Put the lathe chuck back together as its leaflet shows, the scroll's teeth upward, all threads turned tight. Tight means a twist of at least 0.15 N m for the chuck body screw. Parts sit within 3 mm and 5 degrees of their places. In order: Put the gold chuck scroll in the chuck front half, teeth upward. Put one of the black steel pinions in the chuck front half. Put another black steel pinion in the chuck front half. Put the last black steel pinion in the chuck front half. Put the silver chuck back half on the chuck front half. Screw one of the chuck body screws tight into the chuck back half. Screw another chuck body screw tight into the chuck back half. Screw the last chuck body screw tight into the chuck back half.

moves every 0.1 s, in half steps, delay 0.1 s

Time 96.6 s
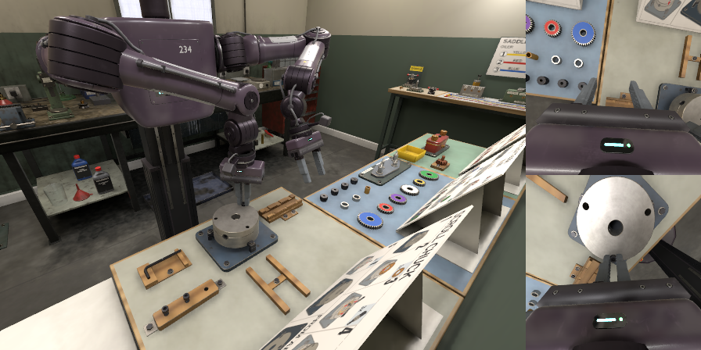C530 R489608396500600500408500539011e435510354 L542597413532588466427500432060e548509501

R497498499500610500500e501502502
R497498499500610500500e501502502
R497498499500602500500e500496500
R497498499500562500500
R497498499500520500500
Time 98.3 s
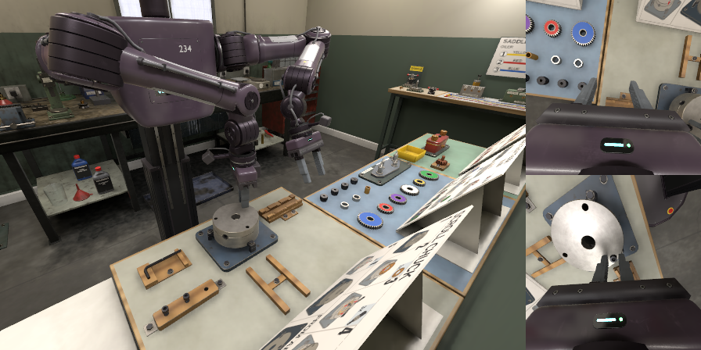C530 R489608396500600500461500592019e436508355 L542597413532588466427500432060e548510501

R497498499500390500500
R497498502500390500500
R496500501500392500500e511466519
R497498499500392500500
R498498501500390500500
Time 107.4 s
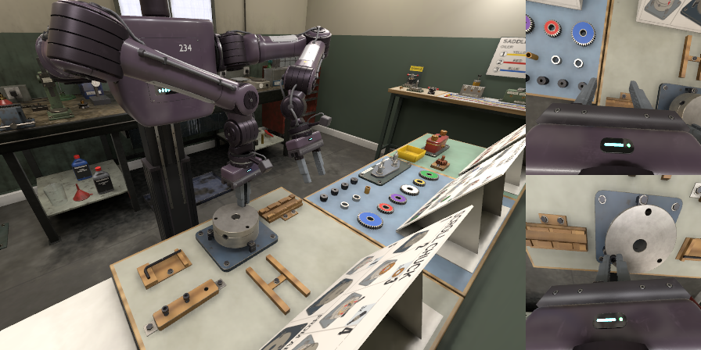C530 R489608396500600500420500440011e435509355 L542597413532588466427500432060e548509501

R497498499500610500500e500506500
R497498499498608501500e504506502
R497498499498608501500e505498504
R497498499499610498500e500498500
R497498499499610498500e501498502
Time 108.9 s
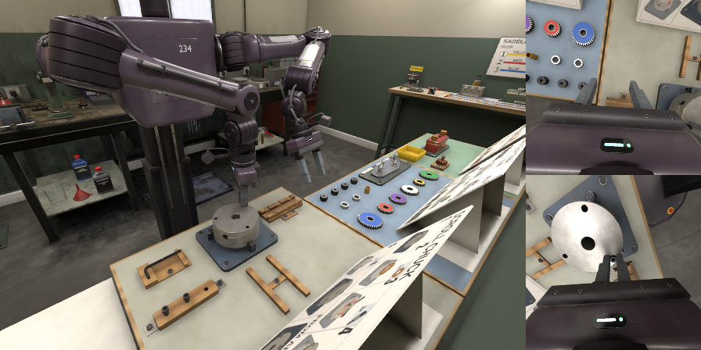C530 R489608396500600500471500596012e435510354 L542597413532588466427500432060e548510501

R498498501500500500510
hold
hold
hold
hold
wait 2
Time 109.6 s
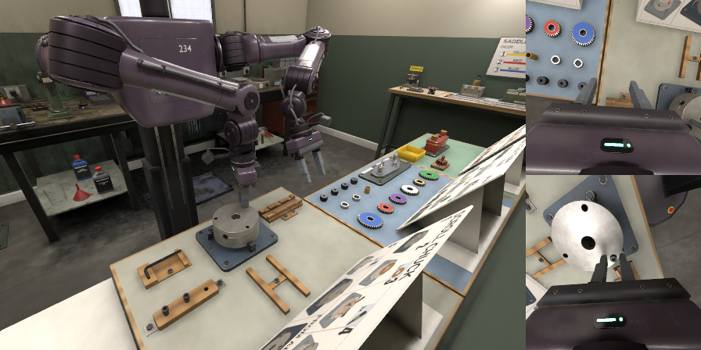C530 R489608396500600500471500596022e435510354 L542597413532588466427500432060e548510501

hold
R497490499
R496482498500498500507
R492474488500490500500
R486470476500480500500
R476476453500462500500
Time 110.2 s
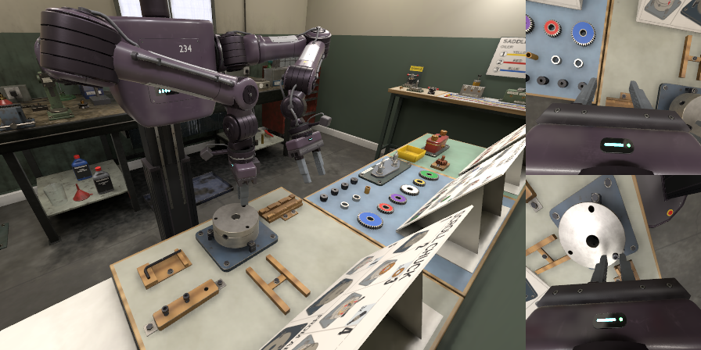C530 R488603393500600500464500593022e432506353 L542597413532588466427500432060e548510501

R467484433500446500500e454466475
R462492417500436500500e446466473
R459498410500430500500e443472476
R457500411500428500500e442476478
R459498410500426500500e445476482
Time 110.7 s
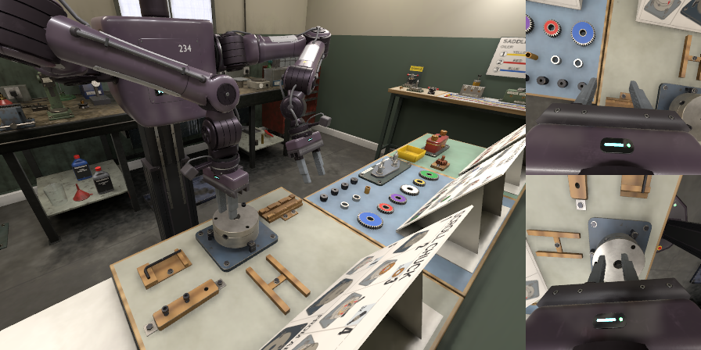C530 R478601371500600500417500556029e417498346 L542597413532588466427500432060e548510501

R459498410500426500500e451478487
R459500410500426500500
R459506414499426498500e455500487
R463516419499426498500e460522483
R466532427498428501500e473532484
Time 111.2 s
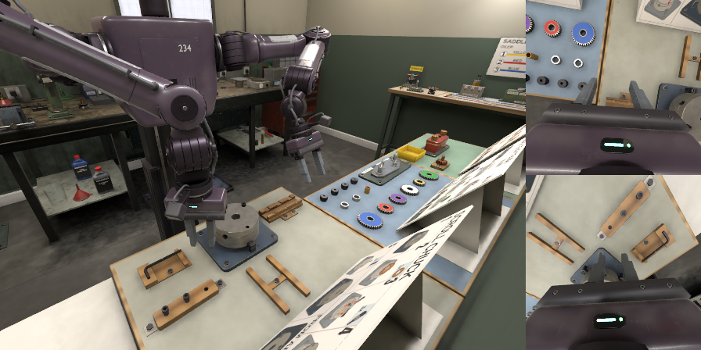C530 R468603346501600500401501488029e403496342 L542597413532588466427500432060e548510501

R471544438498430501500e485536488
R478550452500436500500e493540490
R483550468500448500500e497538492
R488536479499466498500e499528496
R492520488499480498500e501520497
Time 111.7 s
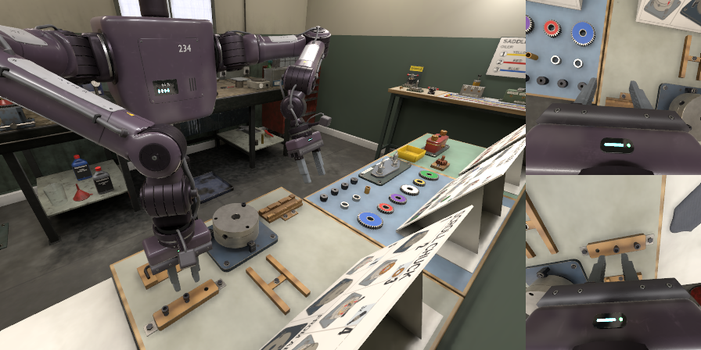C530 R463616334500600500420500440029e400505339 L542597413532588466427500432060e548510501

Re501514497
R498500501498498501500
hold
R497500502500500500500
hold
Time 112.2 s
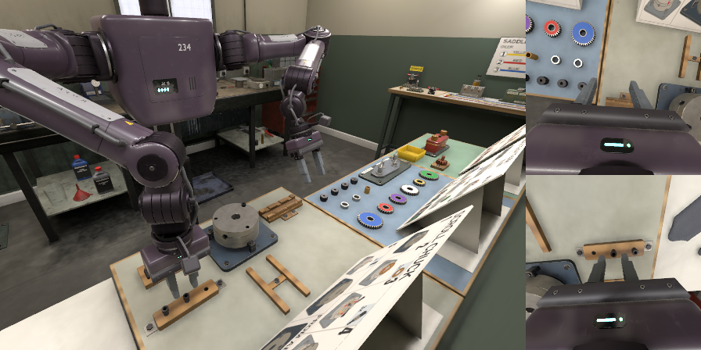C530 R462617333500600500422500437029e400507339 L542597413532588466427500432060e548509501

R498498501
hold
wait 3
R497506502
R496514501
R497518499
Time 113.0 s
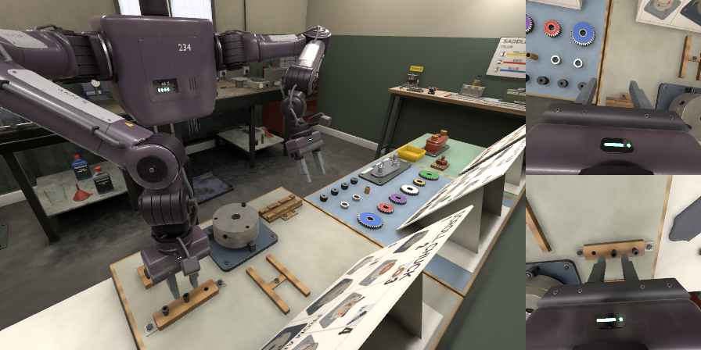C530 R462618333500600500422500437029e400507339 L542597413532588466427500432060e548509501

R497518499
R498518501
R498514501
hold
hold
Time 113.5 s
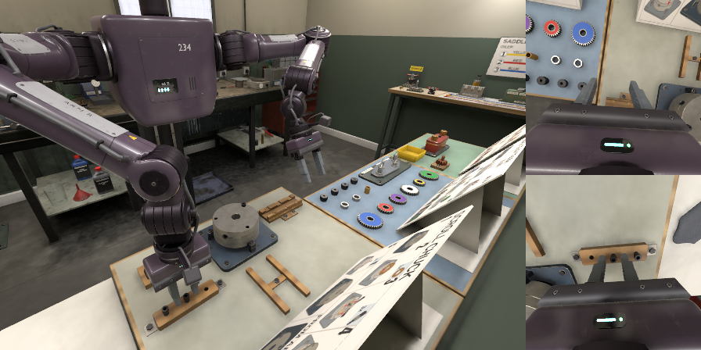C530 R462622333500600500422500437029e401510339 L542597413532588466427500432060e548509501

R497500502499500498471
hold
hold
R498498501
hold
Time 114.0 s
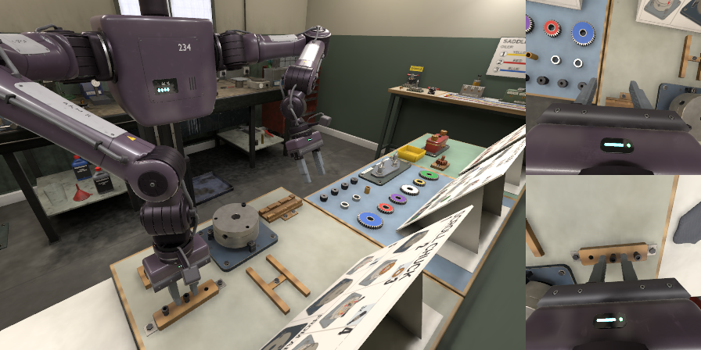C530 R462623333500600500422500437012e401510338 L542597413532588466427500432060e548509501

hold
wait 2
R498490501
R498480501
R498464501500496500500
R501450504500492500500
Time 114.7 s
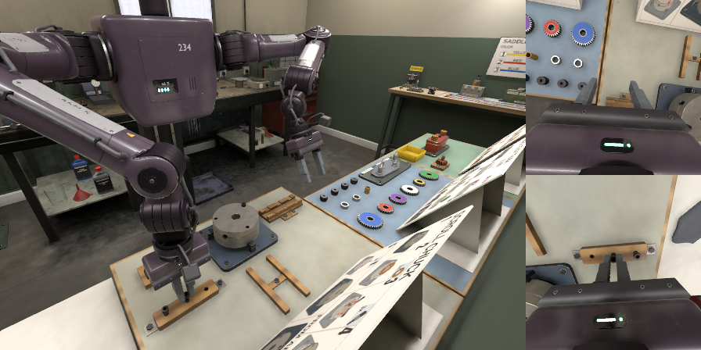C530 R462620333500600500423500437011e399508338 L542597413532588466427500432060e548509501

R506444513501478502500
R512442521501460502500
R521444532500440500500e521456513
R528446542500422500500e528452517
R532452548500412500500e538458520
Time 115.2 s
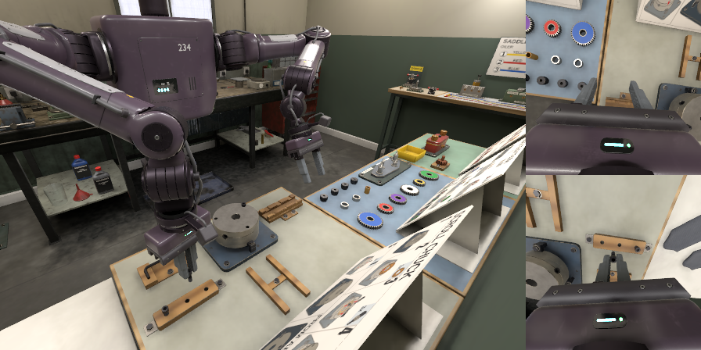C530 R466605339500600500452500412011e402496341 L542597413532588466427500432060e548510501

R537458552500406500500
R541470557500404500500
R544480562500404500500
R546490565500404500500
R548496564500406500500e563480537
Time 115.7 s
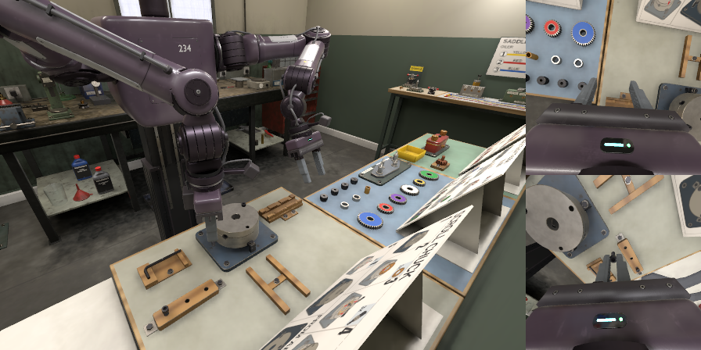C530 R478596354500600499540499408011e415488348 L542597413532588466427500432060e548510501

R545500564502408499500e564482542
R543504560502412499500
R537506552500424500500
R528508542500438500500
R517508525502460499500
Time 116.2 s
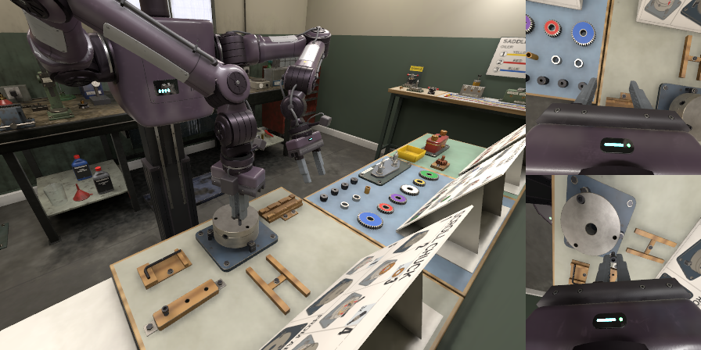C530 R490597369500600500592500460011e428484357 L542597413532588466427500432060e548510501

R507504514502478499500
R499502506500490500500
hold
hold
R498498501
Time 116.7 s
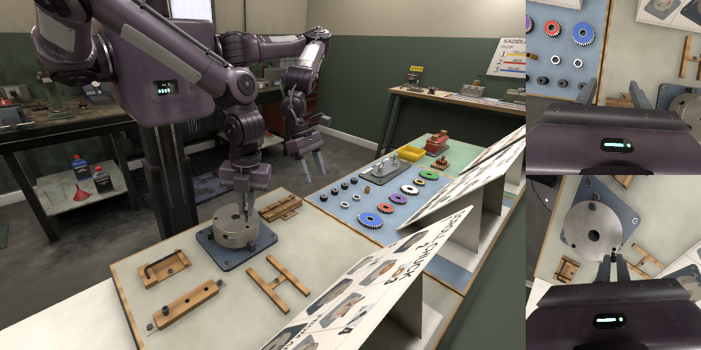C530 R492598373500600500598500481011e431484360 L542597413532588466427500432060e548510501

hold
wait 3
R496500501
R497504502
R498508501
R497508499
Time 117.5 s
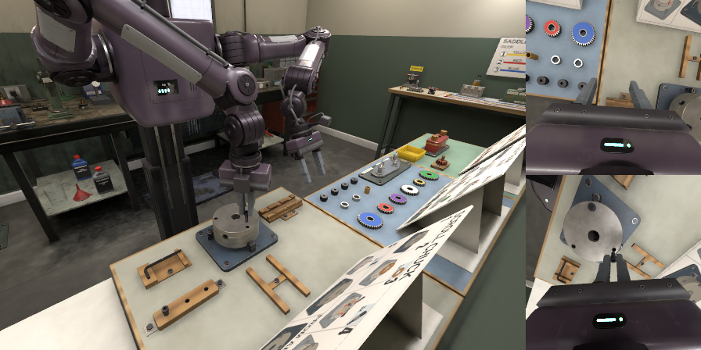C530 R492599373500600500598500481011e432485360 L542597413532588466427500432060e548510501

R497508499
R498510501499500498500
R498510501
R497508499
R497508499
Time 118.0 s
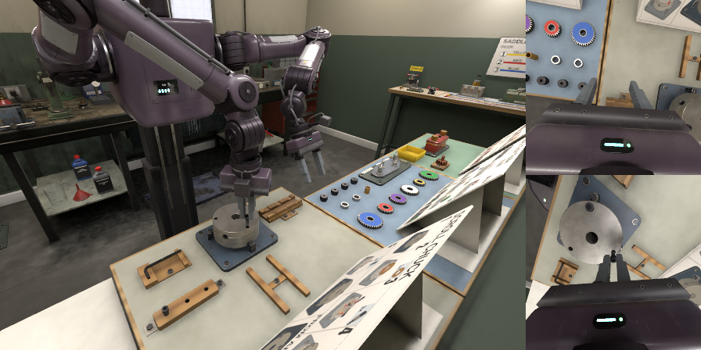C530 R493602373500600500598500481011e433487360 L542597413532588466427500432060e548510501

R496508501
R496508501
R497508502e503516493
R498510501e501520490
R497510499e502520492
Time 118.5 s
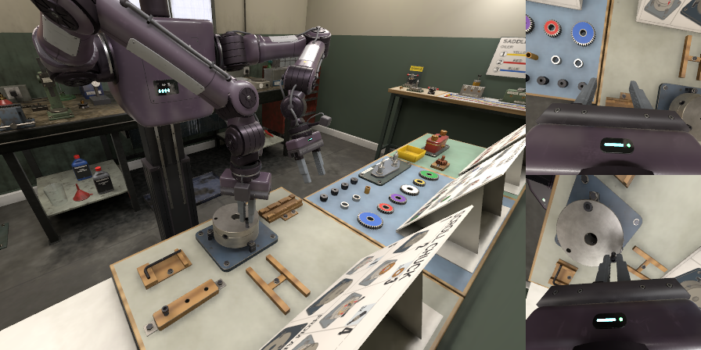C530 R493605373500600500598500481011e433490359 L542597413532588466427500432060e548510501

R497508499e504518495
R497506499
R497506502
R497504502
R497502499
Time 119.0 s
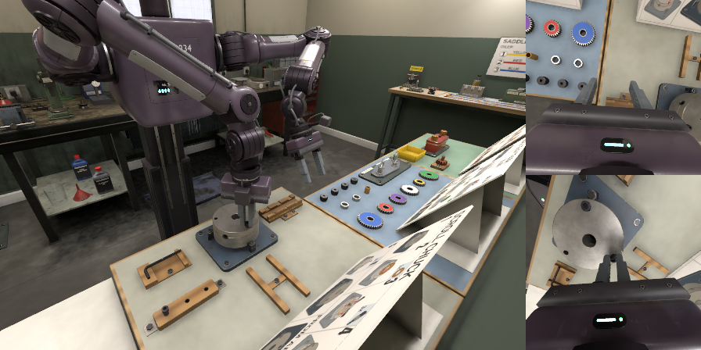C530 R493607373500600499598500481011e434492358 L542597413532588466427500432060e548510501

hold
hold
R498500501502546499500
R498502501502592499500
R498502501502608499500
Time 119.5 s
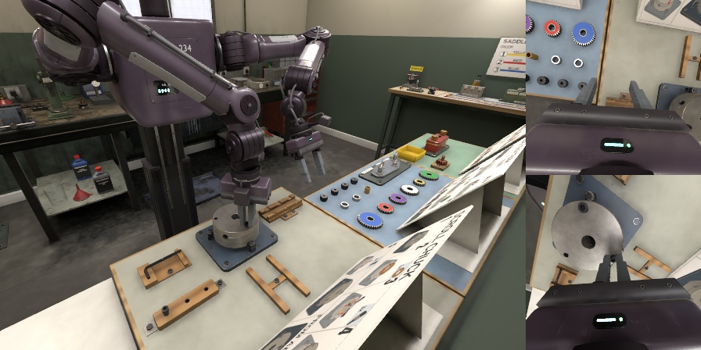C530 R493607373500600500591500458011e433495356 L542597413532588466427500432060e548510501

R498502501502610499500
R498502501500610500500
R498502501500610500500
R498502501501612497500e491534487
R498502501501612497500
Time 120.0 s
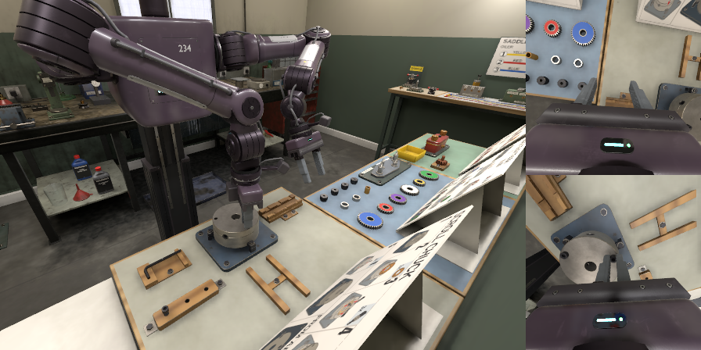C530 R493607373500600500510500400011e430504351 L542597413532588466427500432060e548510501

R498502501502610499500
R498502501500610500500
R498502501500610500500e502516499
R498500501502610499500e499508498
R498500501502610499500e500502500
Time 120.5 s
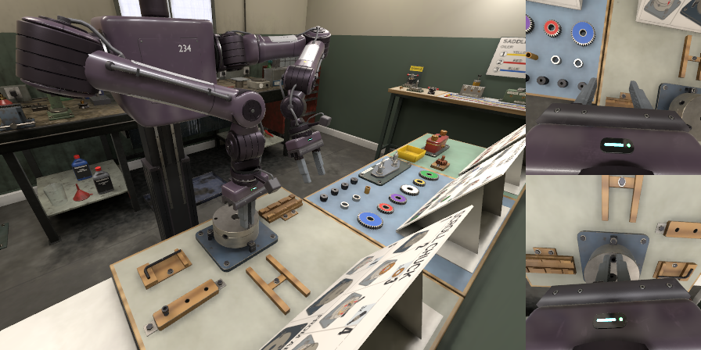C530 R493607373500600500418500442011e428510349 L542597413532588466427500432060e548510501

R498500501500610500500e504504502
R498500501500610500500e504506502
R498500501500610500500e499502498
R497502499499610498500e500494500
R497502499499610498500
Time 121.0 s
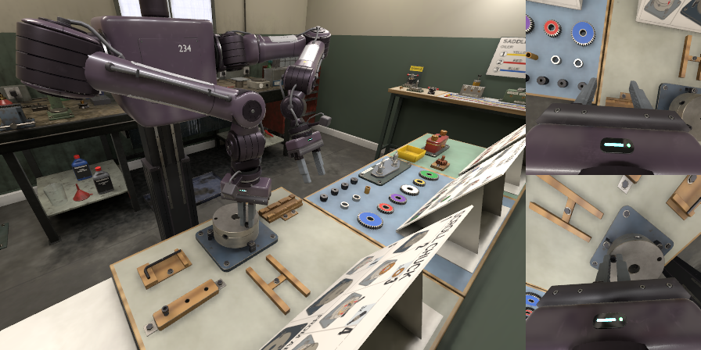C530 R493607373500600500409500542011e428510349 L542597413532588466427500432060e548510501

R497500499502608499500e500504500
R498500501502608499500e505496504
R498502501500610500500e504496502
R498502501500602500500
R498500501500562500500
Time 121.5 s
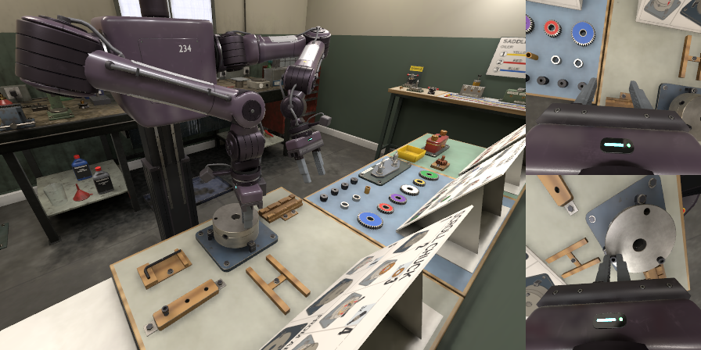C530 R493608373500600500490500600011e428511349 L542597413532588466427500432060e548510501

R498500501502522499500
hold
hold
R498500501500500500510
R498500501500500500508
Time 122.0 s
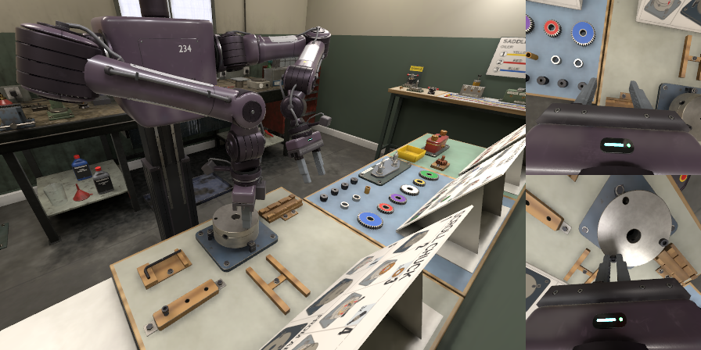C530 R493608373500600500509500600011e428512349 L542597413532588466427500432060e548510501

hold
hold
R496500501
hold
R494498499499474498500
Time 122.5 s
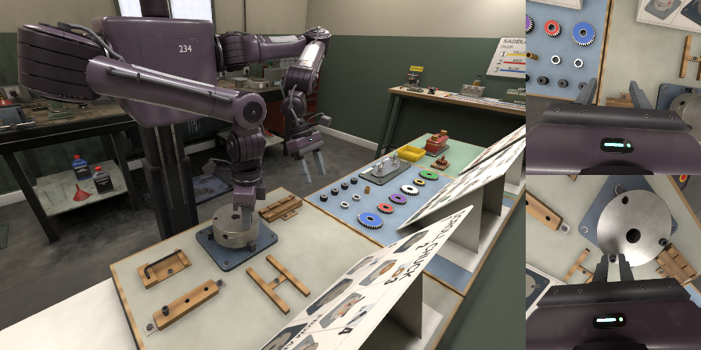C530 R493608373500600500509500600019e428512349 L542597413532588466427500432060e548510501

R497498499499430498500e506478506
R497498499500402500500
R497498502500392500500
R497498502500390500500e511468512
R497498499500390500500
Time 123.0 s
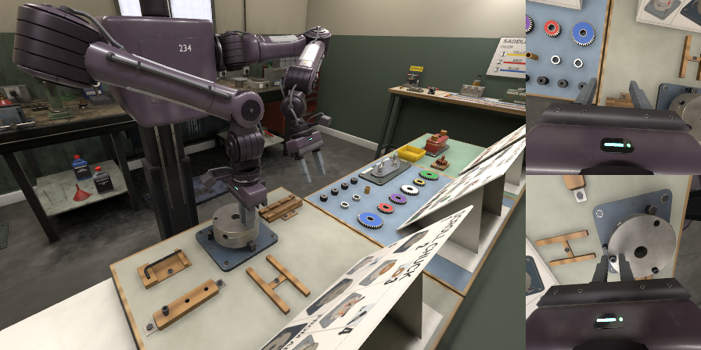C530 R493608373500600500429500571019e430505351 L542597413532588466427500432060e548510501

R497498499500390500500
R497498502500392500500e514470517
R497498502500392500500
R497498499499390498500
R497498499499390498500e513468523
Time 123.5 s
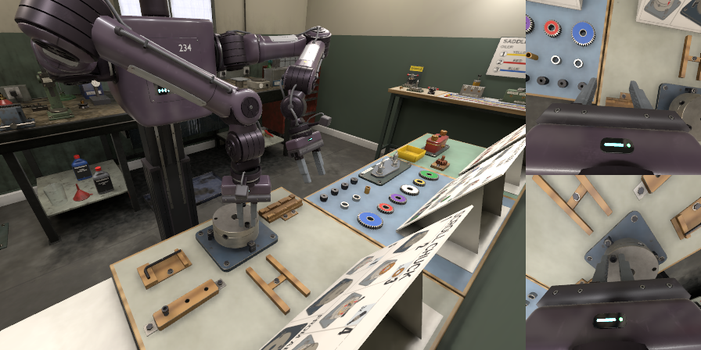C530 R493608373500600500401500484019e432498354 L542597413532588466427500432060e548509501

R497498499500392500500
R496498501500392500500e508488512
R496498501500390500500e502504499
R497500499500390500500e499510496
R497498499499392498500e504502502
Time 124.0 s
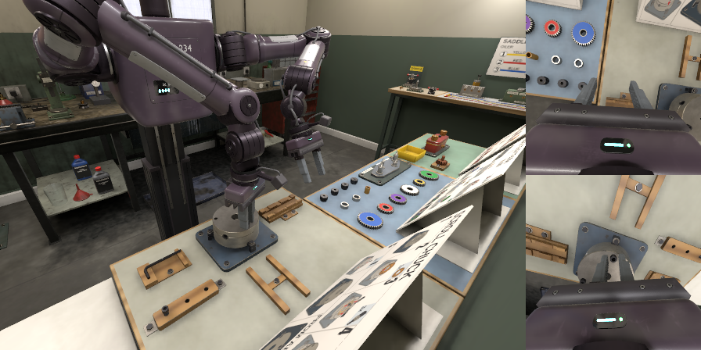C530 R493608373500600500474500403019e434493358 L542597413532588466427500432060e548510501

R498498501499392498500e505500504
R497498502500390500500e503504501
R496498501500390500500e503506501
R497498499500390500500e503502501
R497498499500416500481e503504501
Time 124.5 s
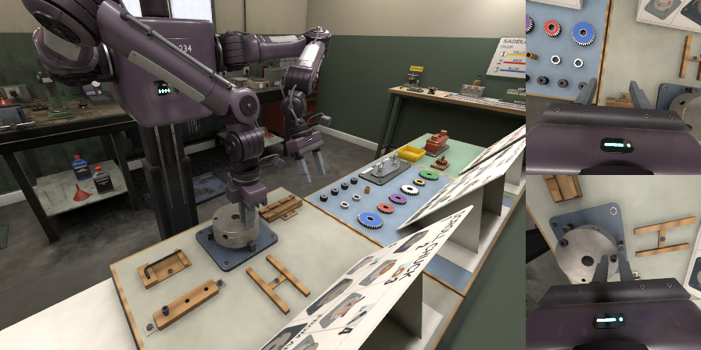C530 R493607373500600500571500429019e434492358 L542597413532588466427500432060e548510501

R497500499500460500500
hold
hold
hold
hold
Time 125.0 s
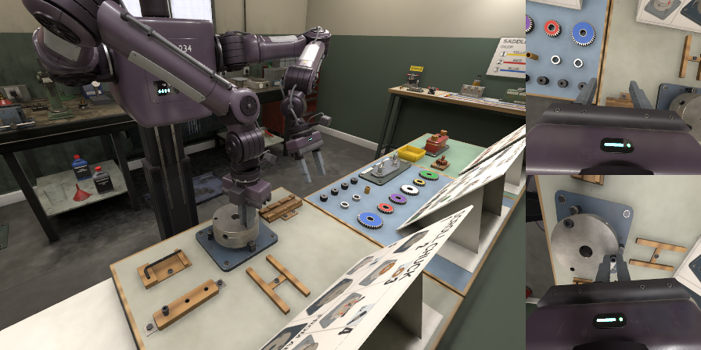C530 R493608373500600500582500443011e434492358 L542597413532588466427500432060e548510501

hold
hold
R498498501500526500500
R498498501500570500500
R498498501499598498500
R498498501499608498500
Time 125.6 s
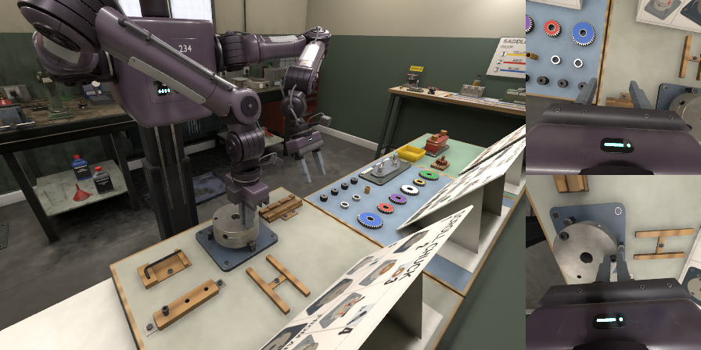C530 R493608373500600500549500413011e432496355 L542597413532588466427500432060e548510501

R498498501502610499500
R498498501502610499500
R498498501500608500500
R498498501500608500500e492528488
R498498501499610498500
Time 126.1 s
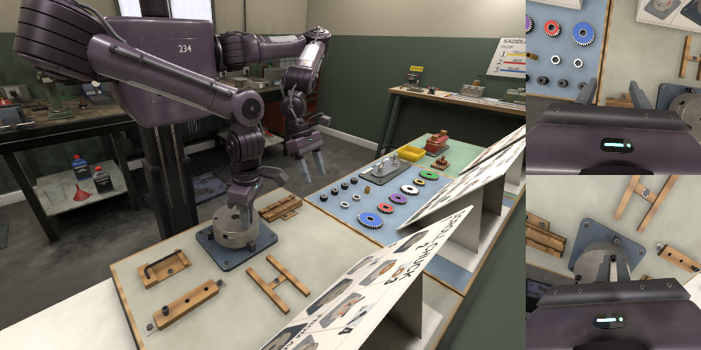C530 R493608373500600500449500414011e430506351 L542597413532588466427500432060e548510501

R497498499499610498500
R497498499502610499500e497526495
R497498499502610499500e499508498
R497498499500608500500e499504498
R497498499500608500500e505502504
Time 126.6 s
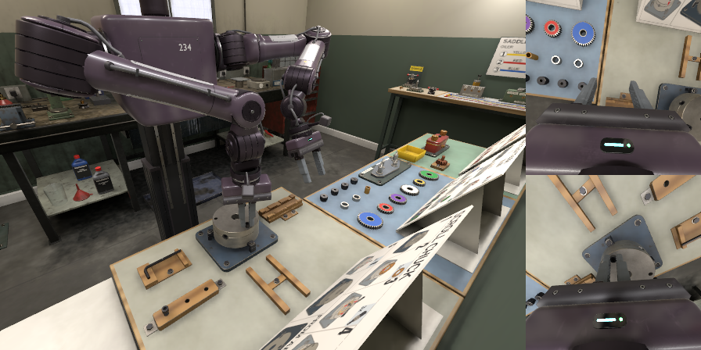C530 R493608373500600500400500491011e428510349 L542597413532588466427500432060e548509501

R497498499500610500500e500502500
R497498499500610500500e505498504
R497498499500610500500e504498502
R496498501500610500500e504502502
R496498501500610500500e504504502
